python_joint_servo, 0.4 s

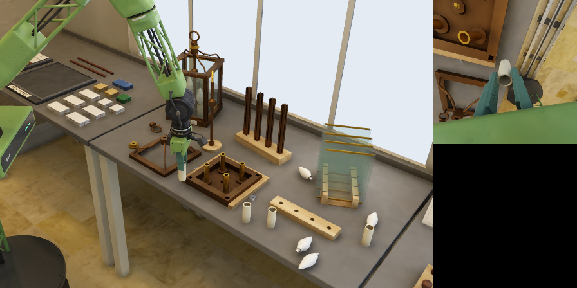R joints 5 43 117 0 20 7, 763 -61 91, 0 0 -100, -20 -98 0, 25. Torso joints 678. Base. Camera 838 -1357 1029, 3 84 -54, 100 -2 2
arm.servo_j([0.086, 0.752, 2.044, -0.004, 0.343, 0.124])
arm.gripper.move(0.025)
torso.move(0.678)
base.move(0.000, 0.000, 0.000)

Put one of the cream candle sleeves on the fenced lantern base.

arm.servo_j([0.036, 0.705, 1.912, -0.003, 0.524, 0.173])
arm.gripper.move(0.022)
